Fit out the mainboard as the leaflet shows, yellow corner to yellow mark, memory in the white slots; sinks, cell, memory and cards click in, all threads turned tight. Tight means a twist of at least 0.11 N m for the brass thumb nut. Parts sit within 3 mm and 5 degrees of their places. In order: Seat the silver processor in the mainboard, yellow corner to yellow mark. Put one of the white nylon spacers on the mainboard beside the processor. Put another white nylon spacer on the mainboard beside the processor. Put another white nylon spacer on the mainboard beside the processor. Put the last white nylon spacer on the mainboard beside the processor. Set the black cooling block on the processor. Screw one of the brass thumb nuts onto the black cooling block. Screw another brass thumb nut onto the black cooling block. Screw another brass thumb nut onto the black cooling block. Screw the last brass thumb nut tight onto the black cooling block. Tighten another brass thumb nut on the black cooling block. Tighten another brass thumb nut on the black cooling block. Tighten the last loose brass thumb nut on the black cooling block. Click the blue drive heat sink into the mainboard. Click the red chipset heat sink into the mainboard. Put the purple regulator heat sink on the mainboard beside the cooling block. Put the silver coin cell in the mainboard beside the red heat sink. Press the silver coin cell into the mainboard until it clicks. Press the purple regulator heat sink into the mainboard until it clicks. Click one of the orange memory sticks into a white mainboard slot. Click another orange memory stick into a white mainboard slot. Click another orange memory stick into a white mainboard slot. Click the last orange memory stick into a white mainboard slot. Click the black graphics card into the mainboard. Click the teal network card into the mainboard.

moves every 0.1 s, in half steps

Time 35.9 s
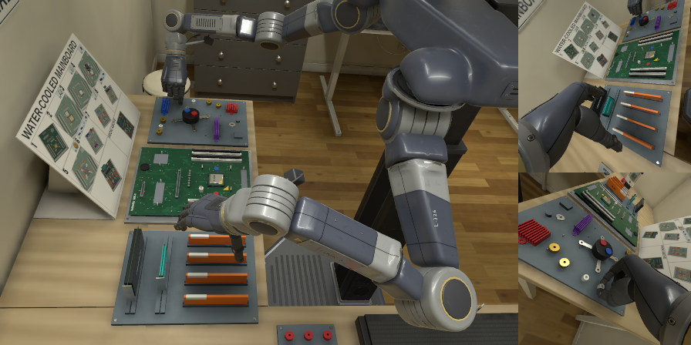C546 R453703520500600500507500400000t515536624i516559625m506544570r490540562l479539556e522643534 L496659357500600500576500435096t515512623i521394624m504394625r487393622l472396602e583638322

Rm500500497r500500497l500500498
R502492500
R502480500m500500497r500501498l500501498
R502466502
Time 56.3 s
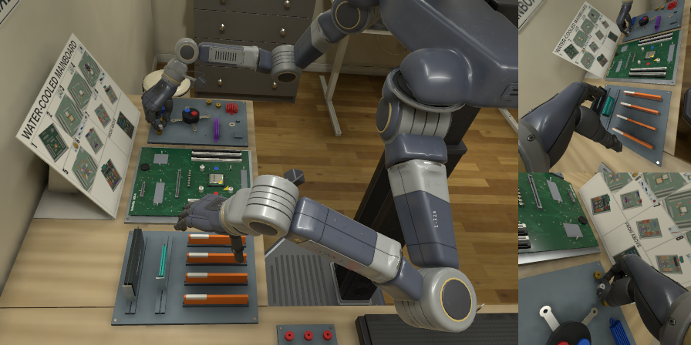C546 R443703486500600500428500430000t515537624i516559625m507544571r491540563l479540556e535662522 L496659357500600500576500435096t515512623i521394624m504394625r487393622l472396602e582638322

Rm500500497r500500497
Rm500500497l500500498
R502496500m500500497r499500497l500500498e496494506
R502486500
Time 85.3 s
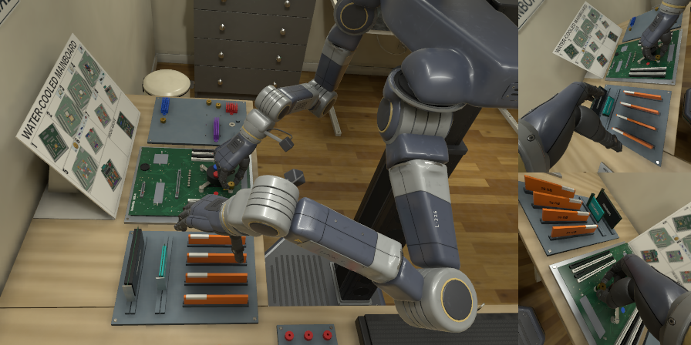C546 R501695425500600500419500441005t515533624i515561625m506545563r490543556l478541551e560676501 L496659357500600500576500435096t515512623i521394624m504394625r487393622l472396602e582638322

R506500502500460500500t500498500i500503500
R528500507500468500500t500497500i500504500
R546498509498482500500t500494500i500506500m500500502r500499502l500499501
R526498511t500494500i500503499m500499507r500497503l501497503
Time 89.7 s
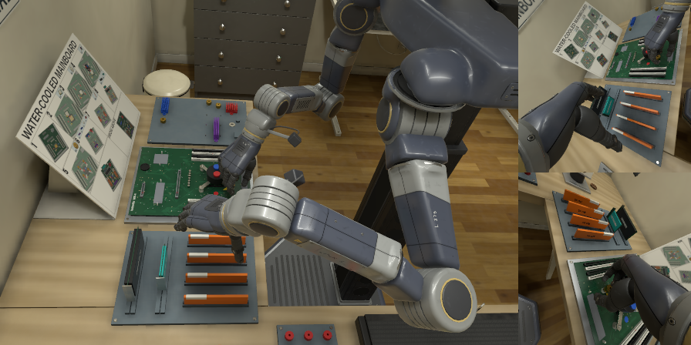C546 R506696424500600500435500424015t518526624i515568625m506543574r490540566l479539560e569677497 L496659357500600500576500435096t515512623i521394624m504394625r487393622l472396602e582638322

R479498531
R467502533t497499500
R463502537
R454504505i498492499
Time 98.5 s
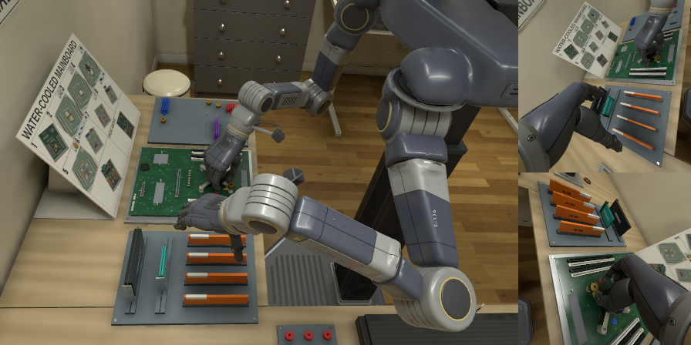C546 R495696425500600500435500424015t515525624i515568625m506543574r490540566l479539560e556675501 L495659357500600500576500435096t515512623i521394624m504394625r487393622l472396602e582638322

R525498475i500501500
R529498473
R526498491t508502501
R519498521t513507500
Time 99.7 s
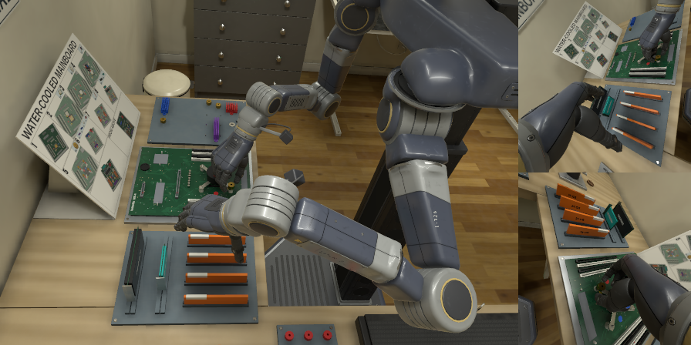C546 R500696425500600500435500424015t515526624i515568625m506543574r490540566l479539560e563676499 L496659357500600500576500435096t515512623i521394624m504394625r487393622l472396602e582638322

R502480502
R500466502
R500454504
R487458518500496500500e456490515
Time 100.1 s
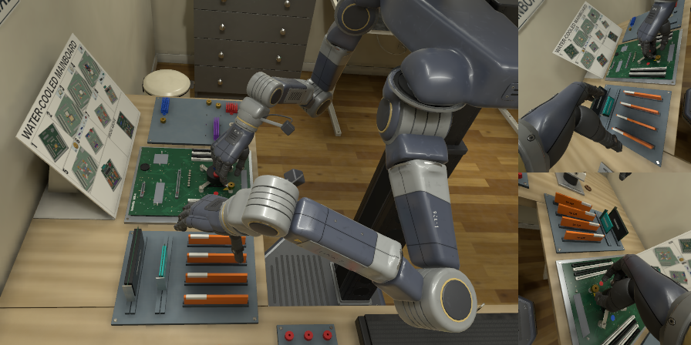C546 R500688426500600500435500424015t515525624i515568625m506543574r490540566l479539560e557675500 L496659357500600500576500435096t515512623i521394624m504394625r487393622l472396602e582638322

R469472541500490500500e469492521
R452486563500484500500
R440494576500480500500
R436498580500480500500
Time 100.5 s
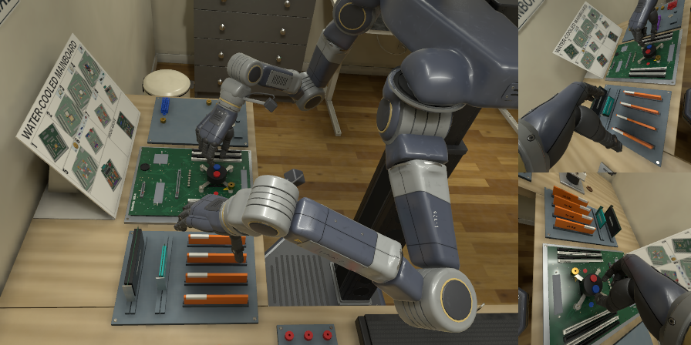C546 R488685439500600500445500416015t515525624i515568625m506543574r490540566l479539560e551674505 L496659357500600500576500435096t515512623i521394624m504394625r487393622l472396602e582638322

R436500580500480500500
R436500580500480500500
R436500580500480500500
R436498580500480500500
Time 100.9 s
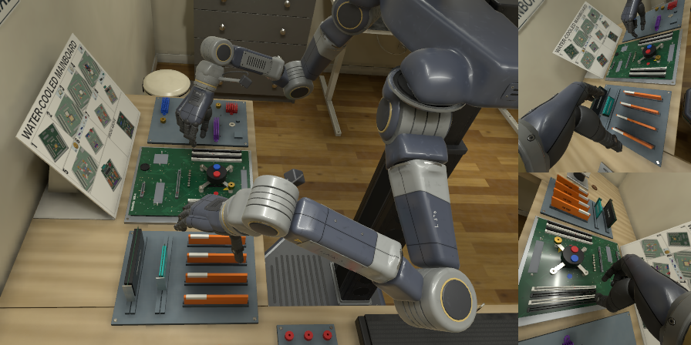C546 R474685457500600500458500409015t515525624i515568625m506543574r490540566l479539560e544669513 L496659357500600500576500435096t515512623i521394624m504394625r487393622l472396602e582638322

R436498580500480500500
R438500580500480500500
R438500580500480500500e451456537
R436498578500480500500
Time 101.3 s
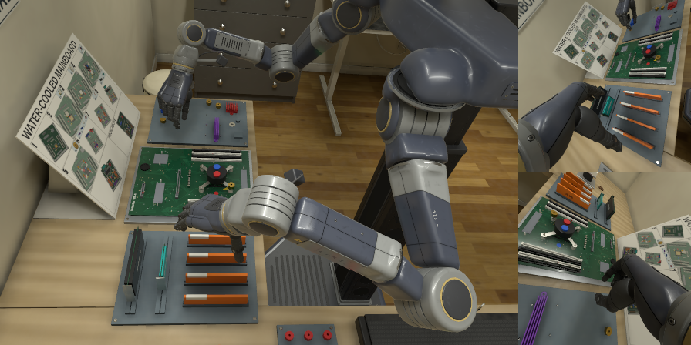C546 R459685474501600500473500404015t515525624i515568625m506543574r490540566l479539560e533661521 L496659357500600500576500435096t515512623i521394624m504394625r487393622l472396602e582638322

R436498578500480500500
R440500576500480502500
R442502574500480502500
R456512555500484500500
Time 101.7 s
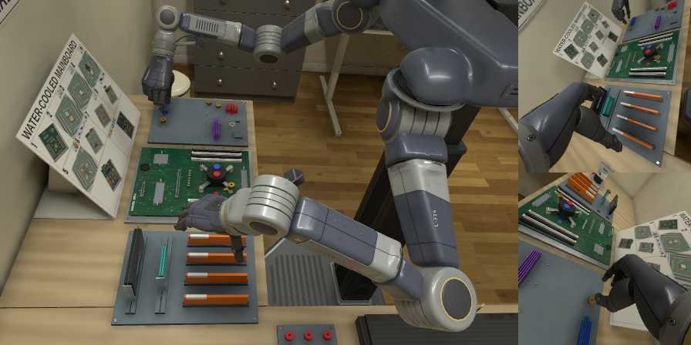C546 R446686490500600499488500401015t515525624i515568625m506543574r490540566l479539560e521649525 L496659357500600500576500435096t515512623i521394624m504394625r487393622l472396602e583638322

R477526533
R494536512
R500540504502500502500
R502536502
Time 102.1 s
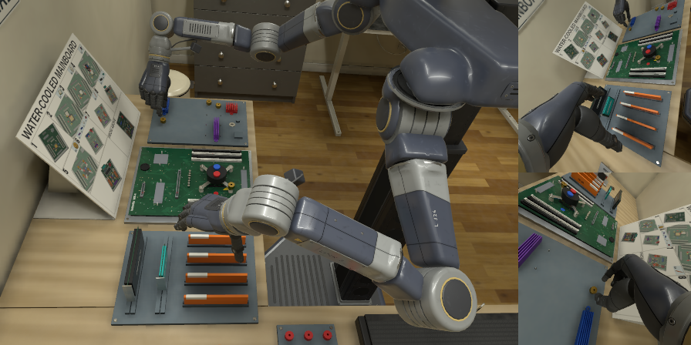C546 R444694493500600500490500401015t515525624i515568625m506543574r490540566l479539560e518647524 L496659357500600500576500435096t515512623i521394624m504394625r487393622l472396602e583638322

R502528500
R502516500500500500500
R502506500
hold
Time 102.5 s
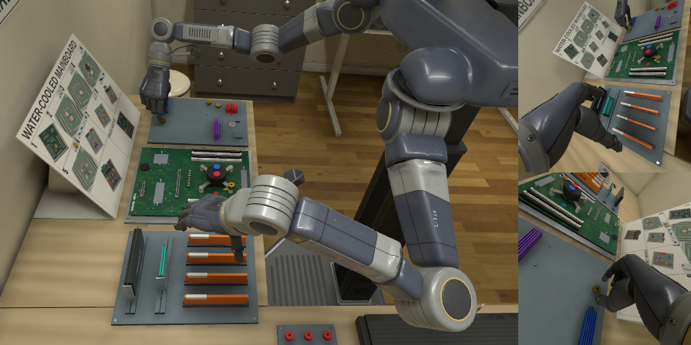C546 R444697493500600500490500401015t515525624i515568625m506543574r490540566l479539560e518648523 L496659357500600500576500435096t515512623i521394624m504394625r487393622l472396602e583638322

hold
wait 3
R502510502
R502522502
R502526500
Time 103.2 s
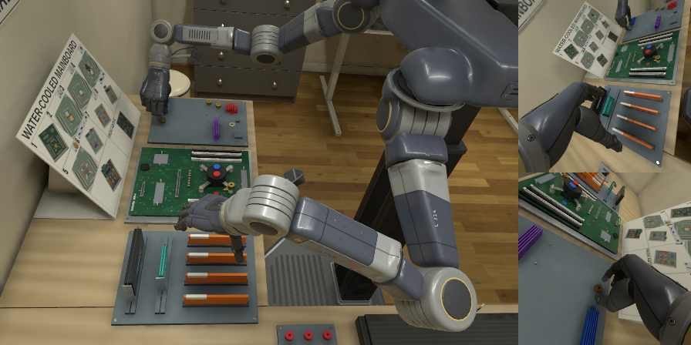C546 R444699493500600500490500401015t515525624i515568625m506543574r490540566l479539560e519648522 L496659357500600500576500435096t515512623i521394624m504394625r487393622l472396602e583638322

R502520500
R502510500
hold
hold
Rt500504500i500496500
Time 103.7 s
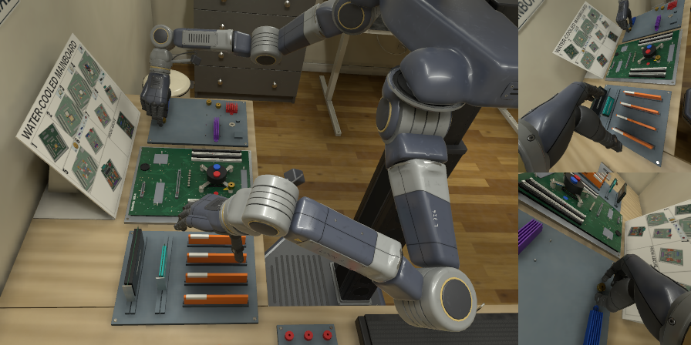C546 R444702493500600500490500401015t515525624i515568625m506543574r490540566l479539560e518649522 L496659357500600500576500435096t515512623i521394624m504394625r487393622l472396602e583638322

Ri500495500
Rt500504500i500495500
Rt500504500i501495500
Ri501495500
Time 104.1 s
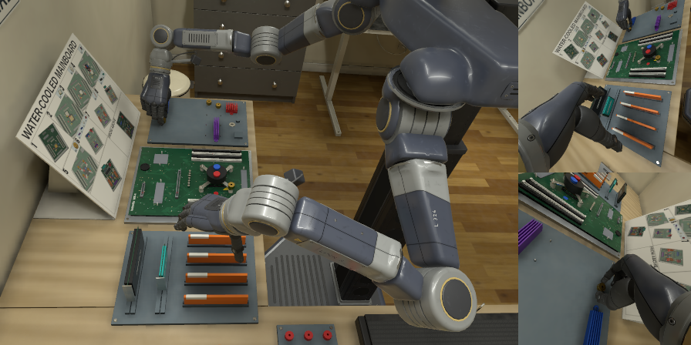C546 R444702493500600500490500401008t515530624i515563626m506543574r490540566l479539560e519649522 L496659357500600500576500435096t515512623i521394624m504394625r487393622l472396602e583638322

Rt500503500i501495500
Rt500502499i500497499
Rt501508498i501492497m500500498r500501498l500501498
Rt501513496i501488495m500500497r500500497l501500497
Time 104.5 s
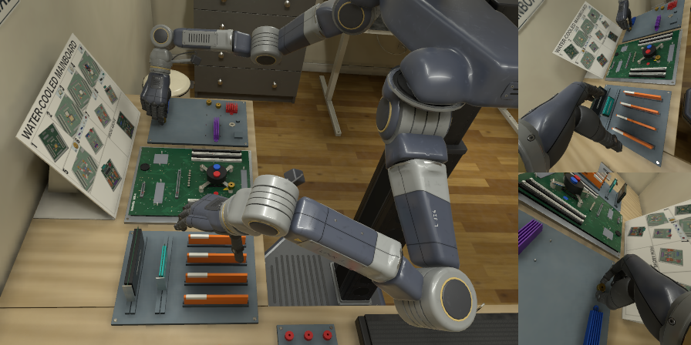C546 R444702493500600500490500401006t515531624i516560625m506543574r490540565l479539559e518649522 L496659357500600500576500435096t515512623i521394624m504394625r487393622l472396602e583638322

Rt501514496i502487496m500500497r500500497l501500497
Rt501514496i502488496m500500497r500500497l501501497
Rm500500497r500500497l501500498
Rm500500497r500500497l500500498
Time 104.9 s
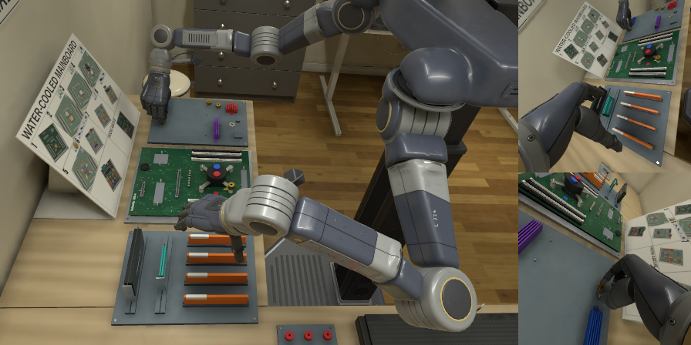C546 R444702493500600500490500401004t516532624i516559625m507544570r490540561l479540555e519649522 L496659357500600500576500435096t515512623i521394624m504394625r487393622l472396602e583638322

Rm500500497r500500497l500500498
hold
Rm500500497r500501498l500501498
R502486502
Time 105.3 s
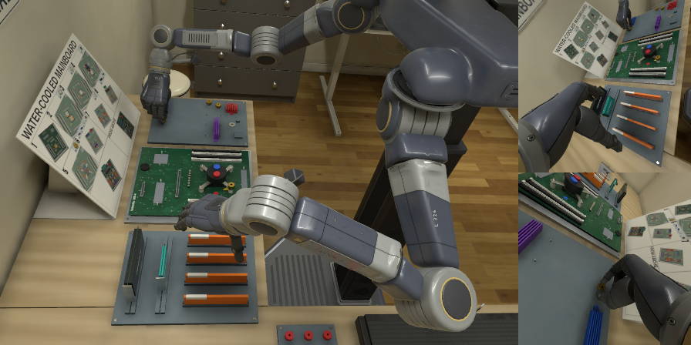C546 R444702493500600500490500401004t516532624i516559625m507544566r491541558l479540552e519649522 L496659357500600500576500435096t515512623i521394624m504394625r487393622l472396602e583638322

R502472502m500500497r499501498
R502458500
R502448500m500501498r500501499l500501499e496488514
R502442500e494484516
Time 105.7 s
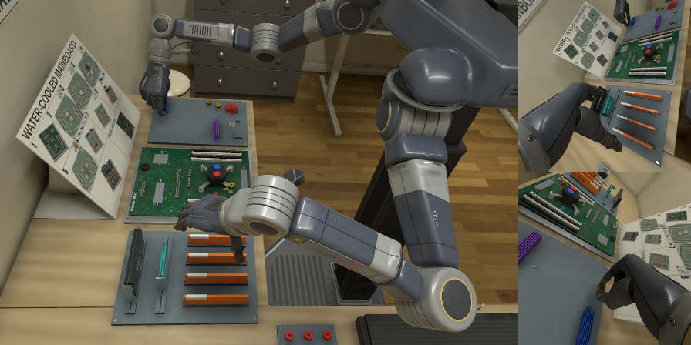C546 R444692493500600500490500401005t516532624i516559625m507544563r490541557l478541551e518648524 L496659357500600500576500435096t515512623i521394624m504394625r487393622l472396602e583638322

R508446496
R523460473500498500500t500513496r499501499
R540478447
R554490426500496500500
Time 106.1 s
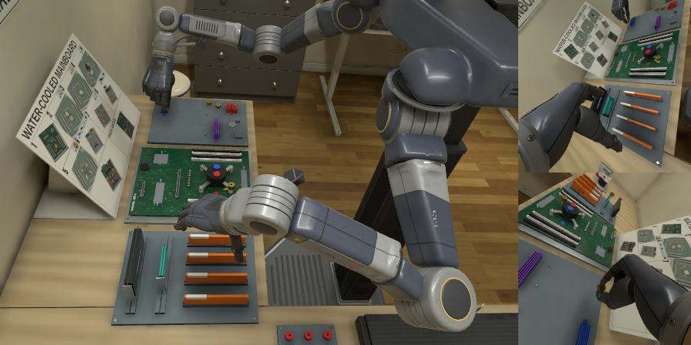C546 R450685485500600500491500400005t515532624i516560625m507545563r490542556l478542551e521649525 L496659357500600500576500435096t515512623i521394624m504394625r487393622l472396602e582638322

R560496418
R562500416498496500500
R562500416498494500500
R564500416e519524479
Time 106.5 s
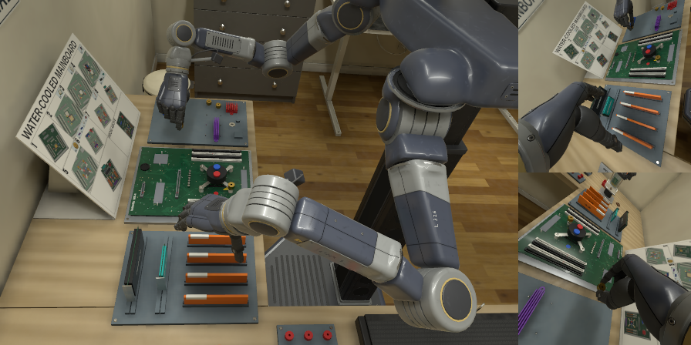C546 R463685466500600500495500400005t515532624i516560625m507545563r490542556l478542551e527658520 L496659357500600500576500435096t515512623i521394624m504394625r487393622l472396602e582638322

R564500416500496498500
R562498416500496498500
R560500418500496500500
R552506432498496500500
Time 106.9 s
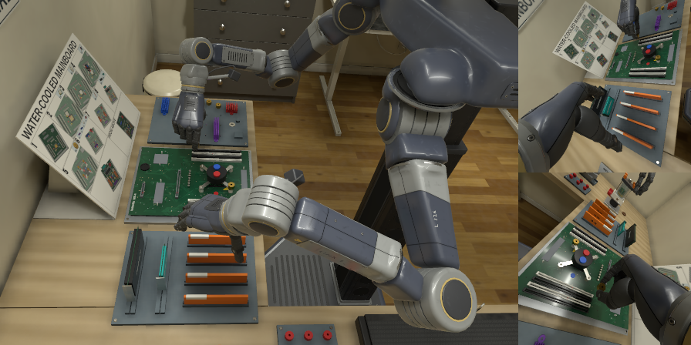C546 R476685448500600500498500400005t515532624i516560625m507545563r490542556l478542551e531663515 L496659357500600500576500435096t515512623i521394624m504394625r487393622l472396602e582638322

R539512451
R521522473
R508530494
R502528502
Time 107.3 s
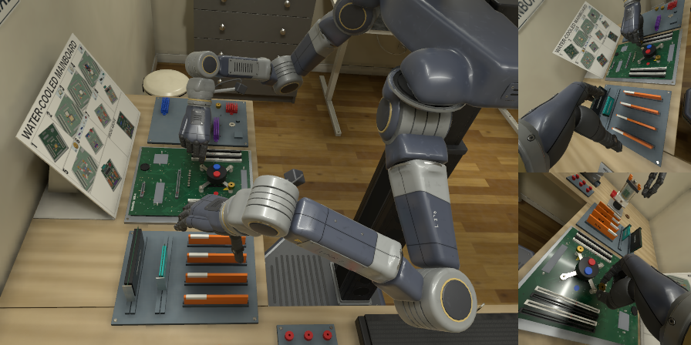C546 R480691443500600500498500400005t515532624i516560625m507545563r490542556l478542551e534665512 L496659357500600500576500435096t515512623i521394624m504394625r487393622l472396602e582638322

R502518504
R502508502
hold
hold
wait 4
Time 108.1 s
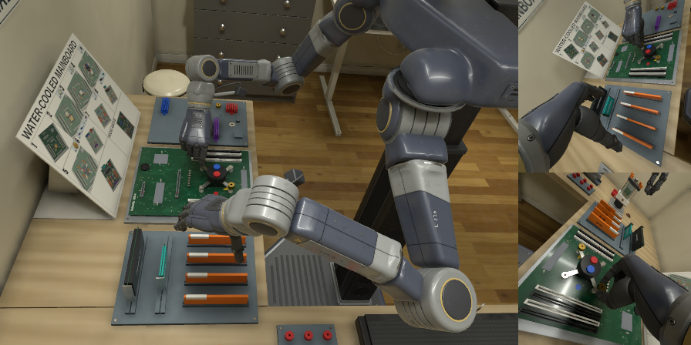C546 R480693443500600500498500400005t515532624i516560625m507545563r490542556l478542551e535666511 L496659357500600500576500435096t515512623i521394624m504394625r487393622l472396602e582638322

R500502502
R500504502
R502506502
R502508502
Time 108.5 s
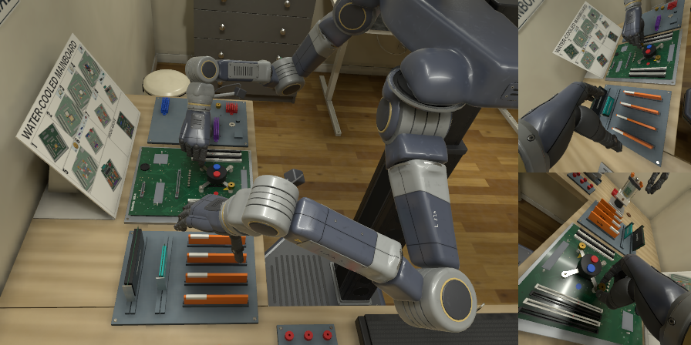C546 R480694443500600500498500400005t515532624i516560625m507545563r490542556l478542551e536666511 L496659357500600500576500435096t515512623i521394624m504394625r487393622l472396602e582638322

R502508502
R502508502
R502504502500506500500
R502500502500518500500
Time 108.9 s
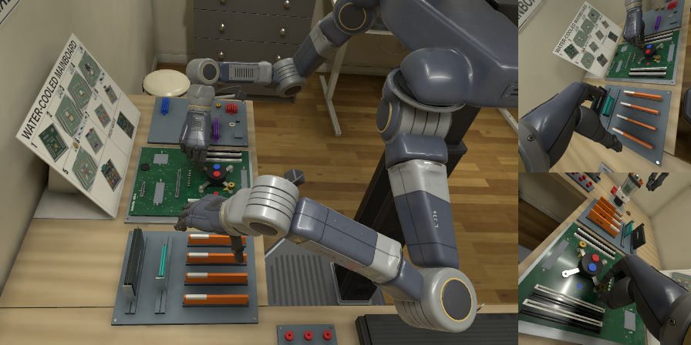C546 R480695443500600500495500400005t515532624i516560625m507545563r490542556l478542551e537667511 L496659357500600500576500435096t515512623i521394624m504394625r487393622l472396602e582638322

R502500502500544500500
R502500502500566500500
R502500502500576502500
R500500502500578502500
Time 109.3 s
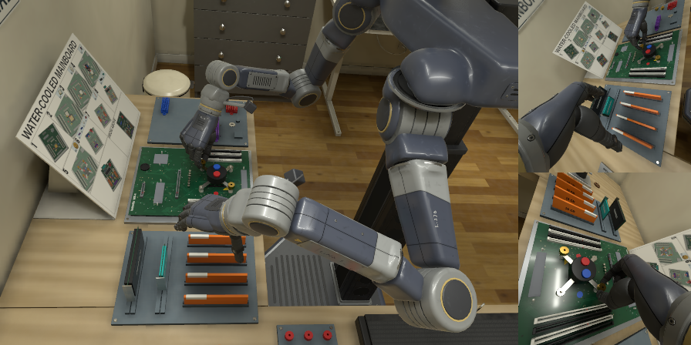C546 R480695443500600500448500415005t514533624i516560625m507545563r490542556l478542551e548672507 L496659357500600500576500435096t515512623i521394624m504394625r487393622l472396602e582638322

R500500502500578500500
R500500502500572500500
R500500502500544500500
R500500502500516500500t503513496r500501500
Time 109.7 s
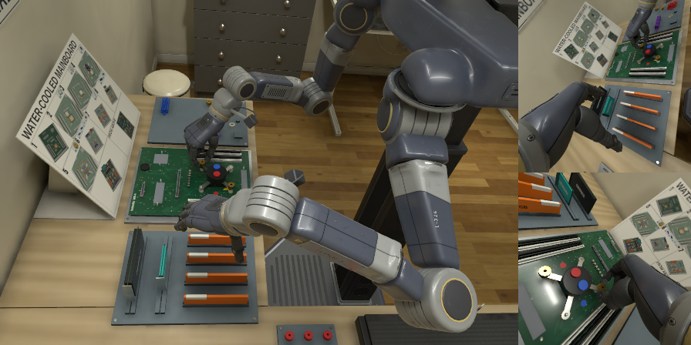C546 R480695443500600499417500444005t514532624i516559625m507545563r490542556l478542551e557675502 L496659357500600500576500435096t515512623i521394624m504394625r487393622l472396602e582638322

hold
hold
R502500502502496502500t501510497i501491497
R504500502502488500500t500504499i500497499e492498510
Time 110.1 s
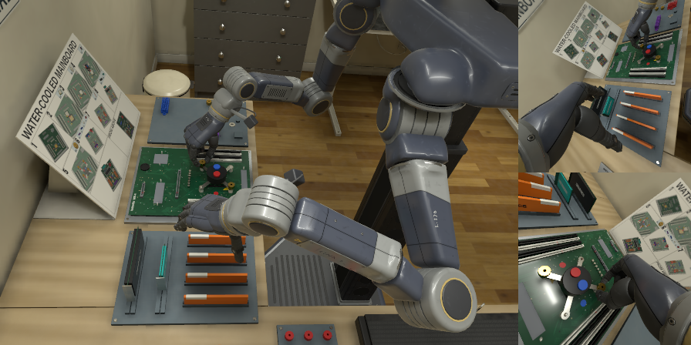C546 R480695443500600500418500442005t516532624i516560625m507545563r490543556l478542551e557675501 L496659357500600500576500435096t515512623i521394624m504394625r487393622l472396602e582638322

R502500502500474500500t499499500i500501500
R506500502498462500500t499497500i500502500
R528498505500468500500t499496500i500503500
R546498511500482500500t500495500i500503500
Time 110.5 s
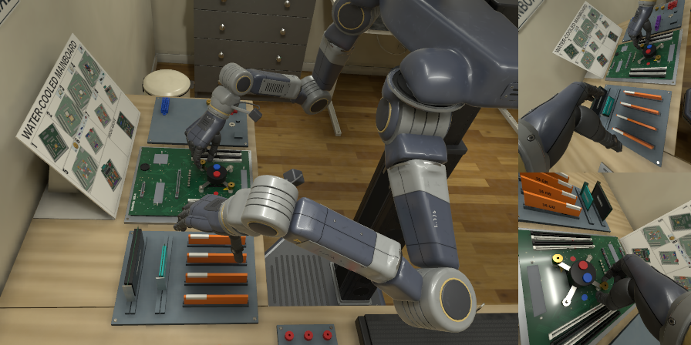C546 R483695443500600500433500425013t515529624i515568626m507545563r490543556l478542551e556675503 L495659357500600500576500435096t515512623i521394624m504394625r487393622l472396602e582638322

R524500513i500502499m500500502r500498503l500499501
R485500520i500500499m500498507r500499503l501498505
R469500531t500499500m500499509r500498506l500499504
R463498539i499503500r500500504l500499503
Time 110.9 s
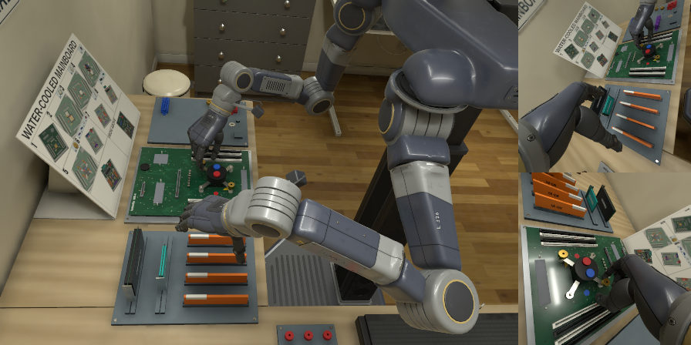C546 R482695446500600499436500424018t515526624i516576626m507543571r490541561l478540555e558675503 L496659356500600500576500435096t515512623i521394624m504394625r487393622l472396602e582638322

R446500510t500499500m499501504r500500502l500500502
R449500459i499493499r500500502
R483498452i499498500r500500502l501500502
R523496467i500499500m500500501r500500502
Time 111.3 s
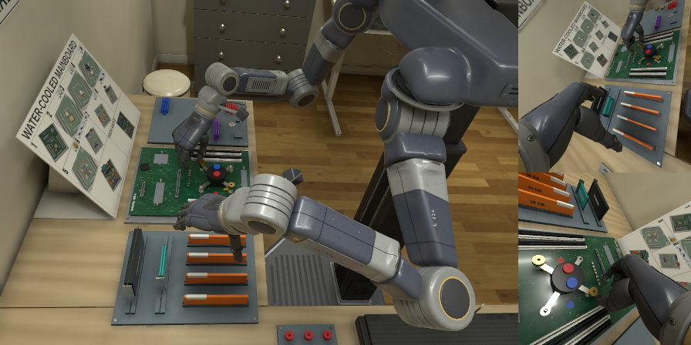C546 R474695441500600500434500424016t513525624i515569625m506544573r490541564l478540557e547672506 L495659357500600500576500435096t515512623i521394624m504394625r487393622l472396602e582638322

R535498471r500500502l500500502
R537500469i500499500l500500502
R552500502t511504501r500499501
R555498542t512510500r500499501
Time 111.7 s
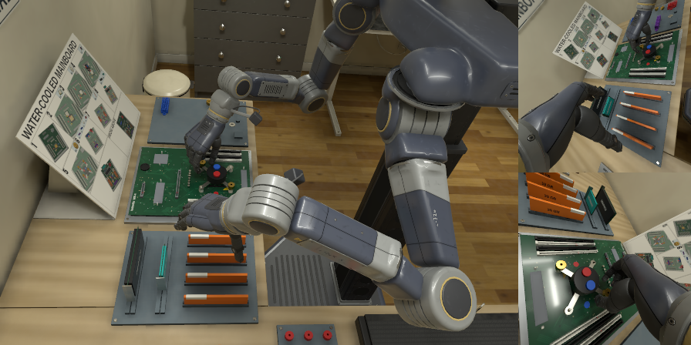C546 R483695440500600500435500424018t515524625i515569625m506544574r490541566l478539560e554674503 L496659357500600500576500435096t515512623i521394624m504394625r487393622l472396602e582638322

R521498545t503504500
R483498533t499501500
R469500533
R463500537e475492521
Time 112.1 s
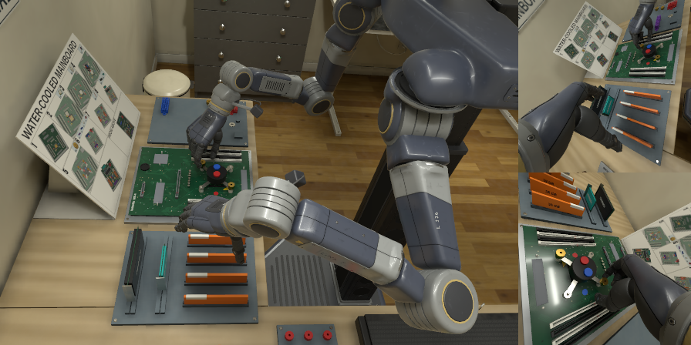C546 R481695447500600500435500424019t516526625i515575626m506544574r490540566l478539560e558675503 L496659356500600500576500435096t515512623i521394624m504394625r487393622l472396602e582638322

R454502503i499492499
R453500457
R485498452i500499500
R521496469
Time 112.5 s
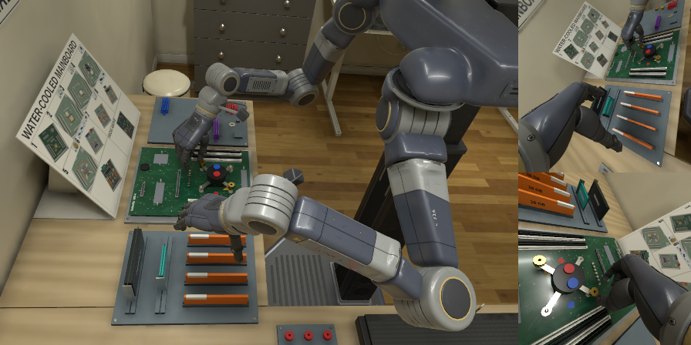C546 R475695441500600500434500425016t513525624i515568625m506544574r490540566l478539560e547672506 L495659357500600500576500435096t515512623i521394624m504394625r487393622l472396602e582638322

R533498471
R537500469
R552500502t511504500
R557498540t513510499
